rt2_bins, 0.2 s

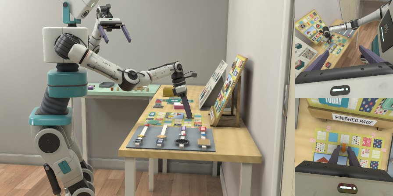R 654 -120 817, 29 -10 -95, -32 -95 0, 32. L 316 153 1198, 27 -71 -65, -94 -33 -2, 128. Base. Camera 110 -1852 1236, 18 97 -18, 98 -18 0

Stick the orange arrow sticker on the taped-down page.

0 128 128 139 128 128 128 192 128 128 128 128 128 128 0 128 128 128
